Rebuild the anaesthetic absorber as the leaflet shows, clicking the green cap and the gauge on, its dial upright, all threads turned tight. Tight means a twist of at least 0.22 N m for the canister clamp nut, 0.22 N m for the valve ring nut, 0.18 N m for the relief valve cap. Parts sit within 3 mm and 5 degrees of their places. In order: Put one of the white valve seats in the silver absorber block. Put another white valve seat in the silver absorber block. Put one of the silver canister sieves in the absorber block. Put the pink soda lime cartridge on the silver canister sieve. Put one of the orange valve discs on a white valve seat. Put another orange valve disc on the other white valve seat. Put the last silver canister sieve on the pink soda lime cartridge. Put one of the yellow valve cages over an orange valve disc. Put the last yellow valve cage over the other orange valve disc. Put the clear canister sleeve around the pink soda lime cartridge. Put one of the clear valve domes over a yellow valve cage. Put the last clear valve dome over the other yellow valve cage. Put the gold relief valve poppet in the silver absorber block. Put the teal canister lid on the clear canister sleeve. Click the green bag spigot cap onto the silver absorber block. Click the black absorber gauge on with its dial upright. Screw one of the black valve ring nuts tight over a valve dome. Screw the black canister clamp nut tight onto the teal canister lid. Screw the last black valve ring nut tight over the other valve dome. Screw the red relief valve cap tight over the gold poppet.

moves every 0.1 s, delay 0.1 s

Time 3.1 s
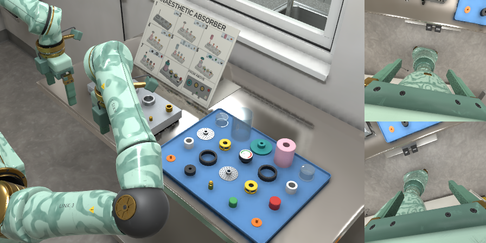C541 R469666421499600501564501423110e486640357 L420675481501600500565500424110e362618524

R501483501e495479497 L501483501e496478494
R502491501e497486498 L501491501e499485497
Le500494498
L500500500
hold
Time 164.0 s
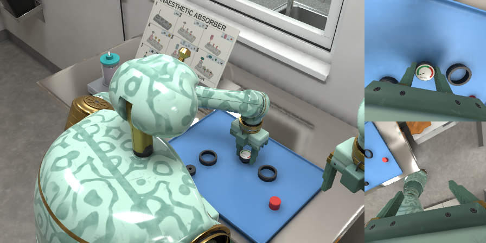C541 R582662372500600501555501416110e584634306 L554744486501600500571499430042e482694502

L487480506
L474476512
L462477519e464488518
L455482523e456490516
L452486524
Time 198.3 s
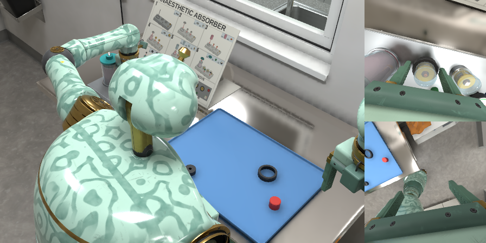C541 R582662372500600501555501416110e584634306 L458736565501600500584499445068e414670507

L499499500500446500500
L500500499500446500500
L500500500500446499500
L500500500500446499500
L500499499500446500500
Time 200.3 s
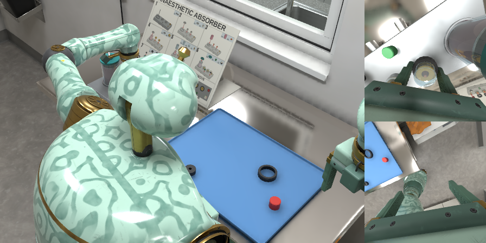C541 R582662372500600501555501416110e584634306 L458736565501600500513500599056e414670507

L500500500500551500500
L500500500500551500500
L500500500500551500500
L500500500500551500500
L500500500500550500500
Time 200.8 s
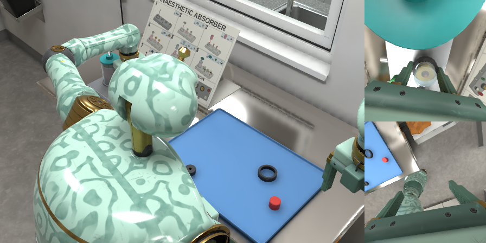C541 R582662372500600501555501416110e584634306 L458736565501600500589499545056e414670507

L500500500500550500500
L500500500500551500500
L500500500500551500500
L500500500500551500500
L500500500500551500500
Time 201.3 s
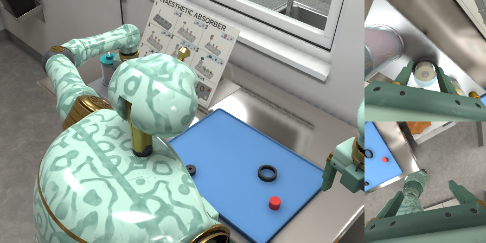C541 R582662372500600501555501416110e584634306 L458736565501600500588499452056e414670507

L500500500500547500511
L500500500500529500500
L499499500500510500500
L499499499
L500499499500497500500
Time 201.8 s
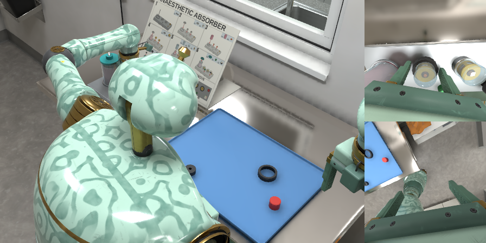C541 R582662372500600501555501416110e584634306 L458736565502600500549499413067e414670507

L500500500500481500500
L500500500500465500500
L500500500500458500500
L500499500500457500500
L499499499500457500500
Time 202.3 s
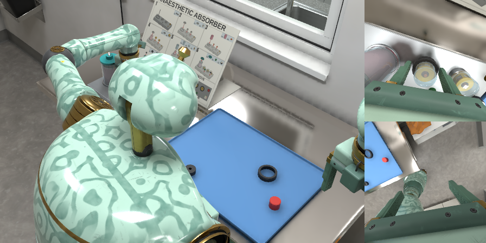C541 R582662372500600501555501416110e584634306 L458736565501600500586499449067e414670507

L499500499500457500500
L500500500500458500500
L500500500500461500500
L500499500500476500500
L500499500500491500500
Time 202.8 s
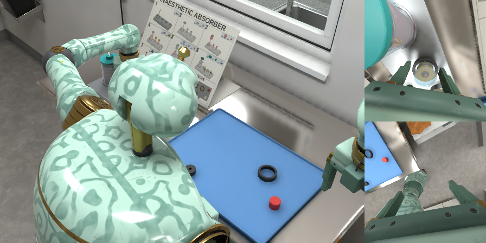C541 R582662372500600501555501416110e584634306 L458736565501600500597499522067e414670507

hold
L499500499500501500477
hold
hold
hold
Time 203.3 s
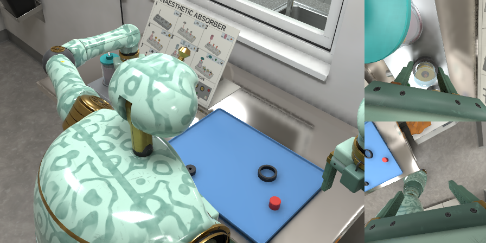C541 R582662372500600501555501416110e584634306 L458736565501600500597499525056e414670507

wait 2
L500500500500521500500
L500500500500540500500
L500500500500537500500
L500500500500526500500
L500500500500521500500
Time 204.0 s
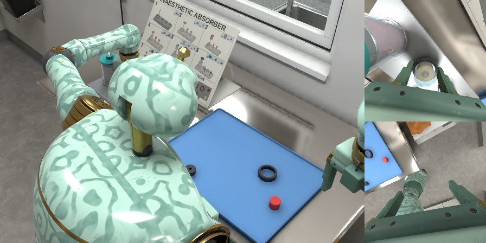C541 R582662372500600501555501416110e584634306 L458736565501600500597499475056e414671507

L500500500500520500500
L500500500500519500500
L500500500500519500500
L500500500500519500500
L500499500500520500500
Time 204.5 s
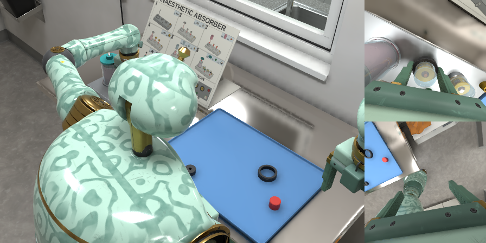C541 R582662372500600501555501416110e584634306 L458736565501600500581499441056e414671507

L500499500500520500500
L500500500500498500500
hold
hold
hold
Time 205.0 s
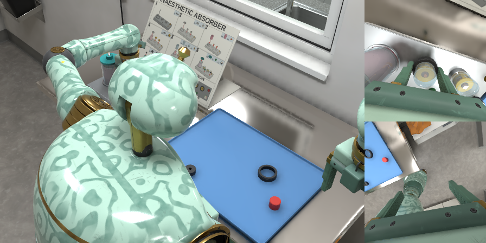C541 R582662372500600501555501416110e584634306 L458736565501600500577499436056e414671507

hold
L500500499500507500500
L500500499500514500500
L500500499500512500500
hold
hold
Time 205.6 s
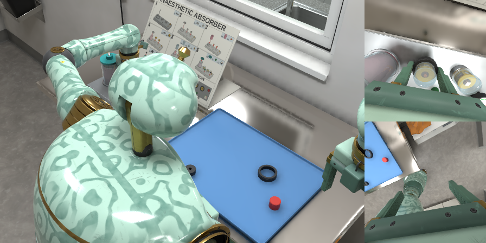C541 R582662372500600501555501416110e584634306 L458736565501600500569499427056e414671507

L499500500500502500513
hold
hold
L500499500
L500497499
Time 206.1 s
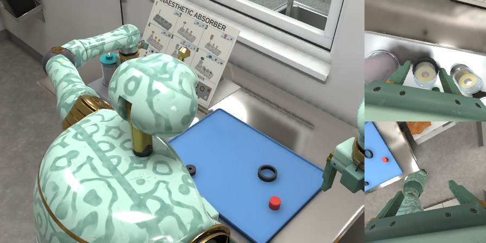C541 R582662372500600501555501416110e584634306 L458736565501600500568499426069e414671507

L500488499
L500476500
L501462498
L503455494500499500485
L512468478500496500500
